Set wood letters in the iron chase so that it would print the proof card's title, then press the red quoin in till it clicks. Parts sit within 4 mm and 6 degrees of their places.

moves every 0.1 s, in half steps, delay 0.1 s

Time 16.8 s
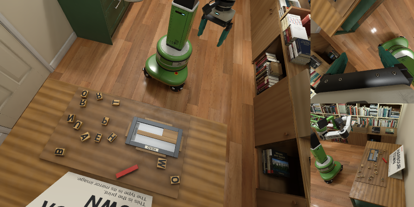C566 R567616381499599483431512571094e485567385

hold
R500494500
R500482500e500482500
R500466500e500466500
R500452500e500454500
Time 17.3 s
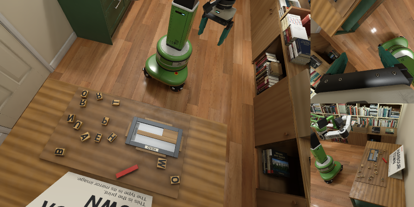C566 R567612381499599483431512571094e485563385

R500444500e501450502
R500448500e501452502
R501456502e500456500
R501458502e500458500
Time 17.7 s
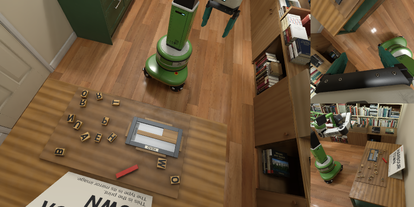C566 R567602381499599483431512571094e486553385

R500460500e500460500
R500462500e500462500
R500470500e499466498
R501484502e499478498
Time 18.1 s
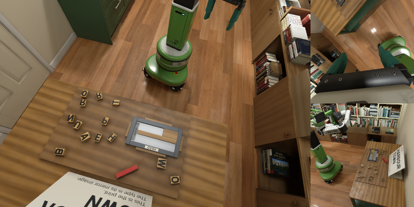C566 R567595381499599483431512571094e486547385

Re499492498
hold
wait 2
B501501500
B504503500
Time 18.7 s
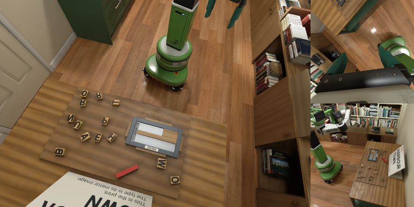C566 R567594381499599483431512571094e486544384

B508506500
B513509500
B517513500
B521516500
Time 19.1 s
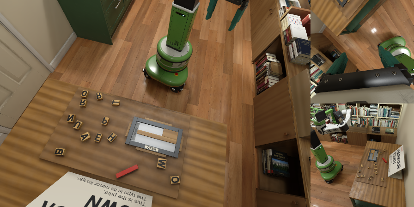C566 R568594377499599483431512571094e486544380

B525519501
B529521501
B532523500
B535526500
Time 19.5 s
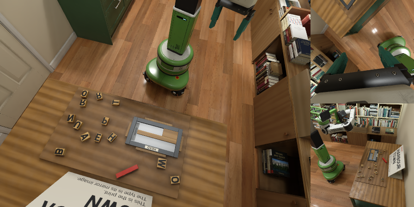C566 R570594361499599483431512571094e488544363

B537527501
B538528501
R498498501 B538529500
B539529500
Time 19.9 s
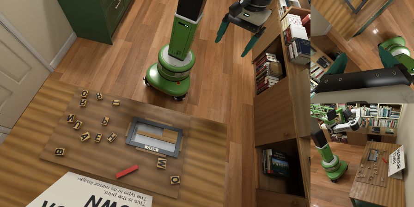C566 R572594341500599483431512571094e491544342

B539528501
B537527501
B535527500
B534525500
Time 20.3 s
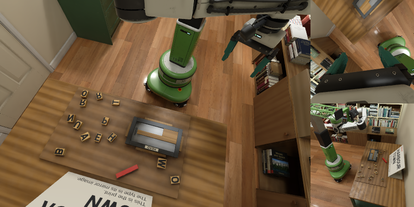C566 R575594321499599483431512571094e494544322

B532523501
B528521501
B524518500
B520515500
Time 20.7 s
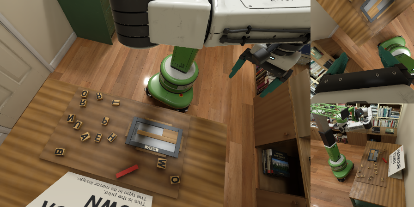C566 R577594306499599483430512571094e495544310

B516512500
B512509500
B507505500
hold
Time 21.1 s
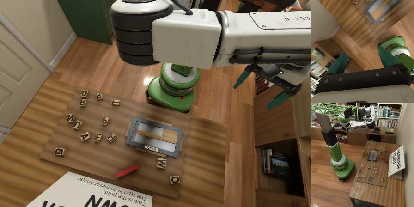C566 R578594297499599483430512571094e496544301

hold
hold
hold
hold
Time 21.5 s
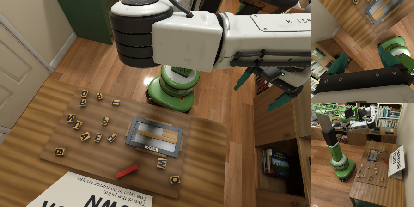C566 R578594297500599483430512571094e496544300

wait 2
R501502502502498499500
R503506505503498498500e496502500
R507512508506496494500e492502502
R508516509508494493500e488506502
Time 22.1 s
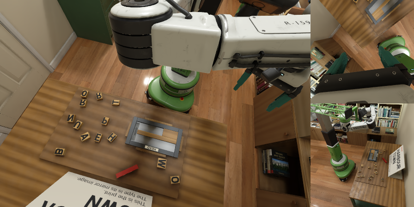C566 R578595297501599485430511570094e496545300

R510520513510492490500e486510503
R512524516514492488500e482508505
R515526519514492485500e480512505
R516526521515490482500e478516506
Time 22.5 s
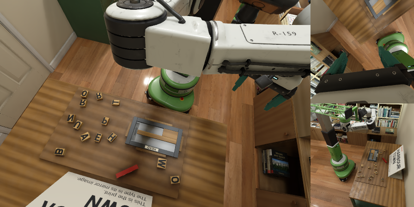C566 R581599300509599493427511567094e493546301

R520526523518490478500e474518508
R521526525518490476500e471518510
R524524526518492471500e470518512
R526522525517494469500e466520513
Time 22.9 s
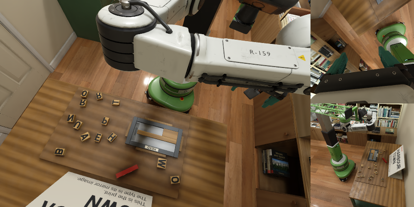C566 R585605305525597506424515564094e487550303

R528520521518498467500e464526514
R531514517518500462500e463526516
R529510511514502460500e461524520
R528504505513508458500e460524523
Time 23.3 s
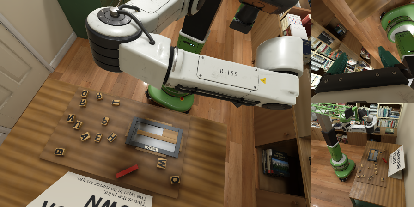C566 R590609308544588517427524564094e482553305

R527500494510512457500e458528524
R524498482507518457500e459530526
R517496469506524458500e459534528
R509496456504530459500e458532531
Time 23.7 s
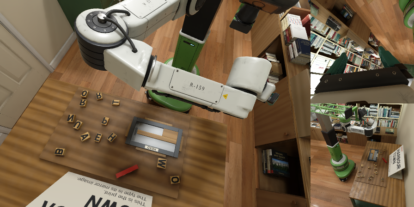C566 R596609307569570518442539572094e474558310

R498498444499536462500e460530535
R486506432495542466500e456534537
R471512422493546472500e457534538
R453520414492552477500e457530541
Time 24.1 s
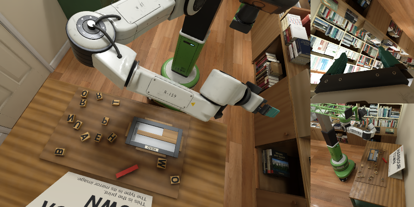C566 R595609294589546495479552583094e463567318

R432530405489558485500e460526543
R411542401488560495500e463526544
R386556397487564505500e464526546
R354570397486566520500e464518550
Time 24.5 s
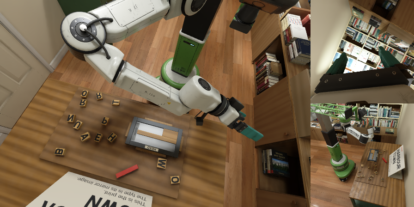C566 R583615277585536461513558581094e457571325

R317582402488568535500e465514555
R287590414489566550500e466504557
R271594438495560560500e469498555
R268584460504550567500e476488546
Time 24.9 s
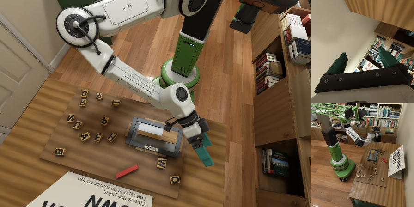C566 R541634255541548422532572561094e448575340

R273574485512542569500e477484545
R277564505520536567500e481484543
R287554527525532564500e483484539
R299540544529526559500
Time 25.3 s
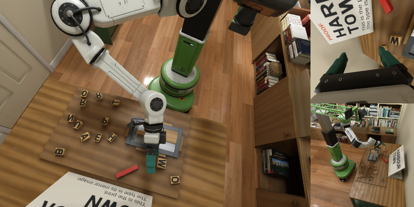C566 R494649253492563423513577562094e444571349

R313540559535524554500
R324528566539522549500e488496539
R341522577541518543500e481516555
R356518587541516536500e487506546
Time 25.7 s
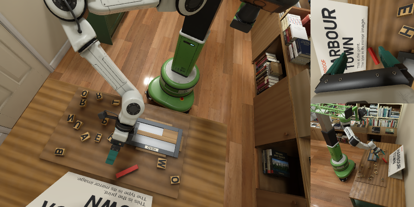C566 R456657266456571445498561579094e441569357

R371508585542514533500e493482527
R388506587543514526500e495488524
R403500583540514521500e495490524
R419500581537512516500e495492524
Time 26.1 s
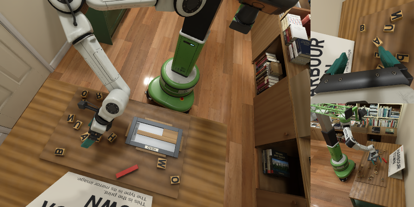C566 R430659284436572472496534594094e439566364

R432498574533510513500e496490521
R443496565529508511500e497490515
R455498558526508508500e499494510
R465496548522506506500e499496510
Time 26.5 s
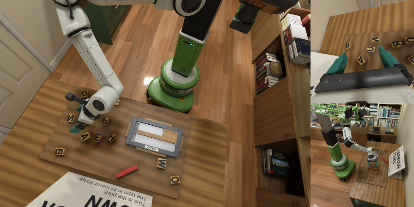C566 R417660299429570493500511599094e439565367

R473496538515504503500
R481496527510504501500
R490498515505502501500
hold
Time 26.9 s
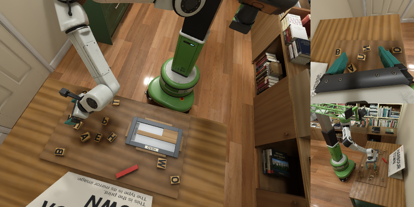C566 R411659307427569502504501600094e439564369

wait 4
R502498499
hold
hold
hold
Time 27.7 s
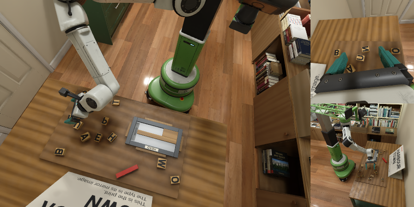C566 R412659307427568502503500600094e439564369

R490526503501500497460e495540519
R482552505500500493460e493580536
R475576509499502491460e498612549
R474580510499500491500e507618552
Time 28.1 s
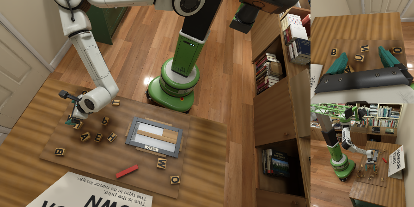C566 R408668308430571503504500600090e438577375

R474578510500500493460e514612545
R475564509499500494500e517592534
R487538505e513556523
R495512503
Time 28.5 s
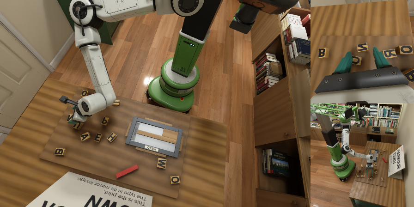C566 R404681309433575503504500600054e441596382

hold
R500500500
hold
hold
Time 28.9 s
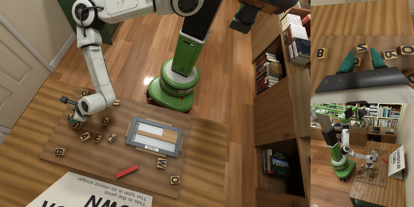C566 R404682309433574503504500600050e441596382

hold
R479512500500498500507
R459524501
R454528501500498500500e509528499
R462526501e513538506
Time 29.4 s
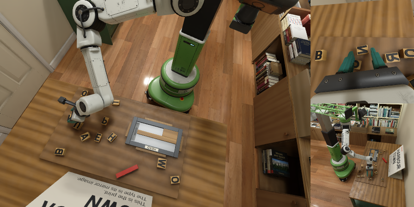C566 R398685309433574502503500600050e442599381

R474526503500498500500e512532505
R485522502
R496514500
hold
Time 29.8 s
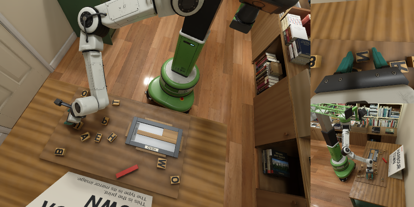C566 R393690310433575502502500600057e444604381

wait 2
R500498500500500500460
R500498500500500500460
R502498499500500500460
hold
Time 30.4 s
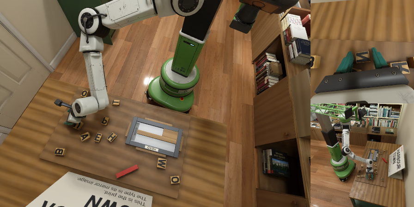C566 R393690310433574502502500600055e444604382

R500500500500500500460
R500500500500500500460
R500500500500500500490
R500500500500500500490
R500488500500500500490
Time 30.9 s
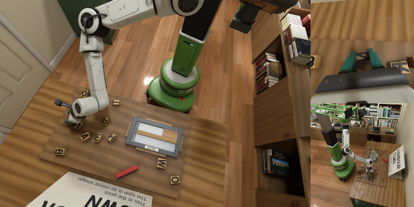C566 R394690310433574502502500600041e444604381

R500466500
R518450499498502497500
R550452494497504490500
R581464488497504486500
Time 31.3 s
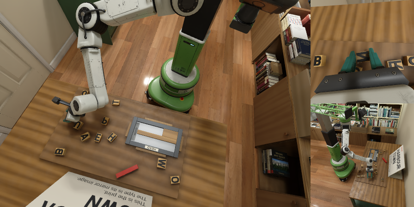C566 R398682309436576501503501600041e442599384

R600476486497506486500
R611486485497508486500
R614492486497508486500e503512489
R613492484496506489500
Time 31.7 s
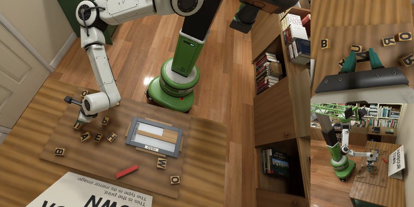C566 R420678306444583502508504600041e442600384

R613494484497506490500
R616498484495506491500
R614500486496506493500
R611500485496506498500
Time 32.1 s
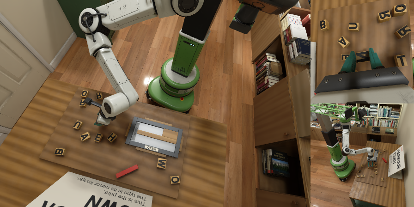C566 R441677303448586501512506599041e444605381

R610498483497508499500
R611500485497508502500
R609500486498506504500e529538435
R609502486499506505500e523512415
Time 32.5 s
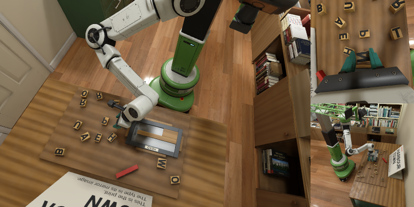C566 R467677300448585501517509598041e450615369

R609502486498508508500e522488393
R607504485499508510500e529476377
R608506487500506512500e542476372
R607506485501508513500e560482371
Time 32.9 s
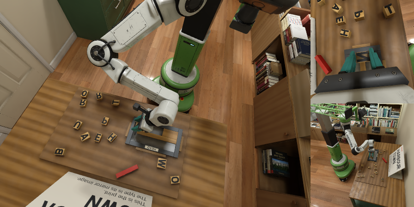C566 R489678297442581503521511597041e456612345

R605508486499508514500e575478369
R596510487499508514500e581476380
R579516489500506512500e579484404
R553514493502506508500e558494441
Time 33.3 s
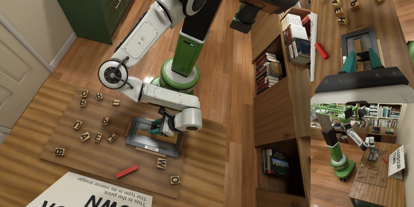C566 R509681294434575506525514596041e473608320

R526508497e529498474
R507502500500500500500
hold
hold
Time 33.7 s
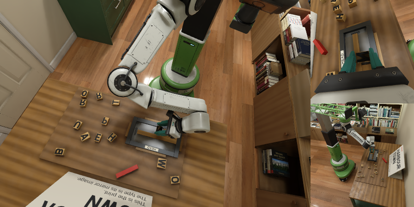C566 R512682294433574507526514596041e476608317

hold
R500498500
hold
R498498501
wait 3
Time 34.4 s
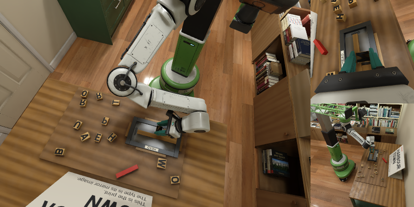C566 R512682294433574507526514596041e476608317

R503512501e509492488
R506524503e518486478
R505524504e518484478
R501516502e512486484
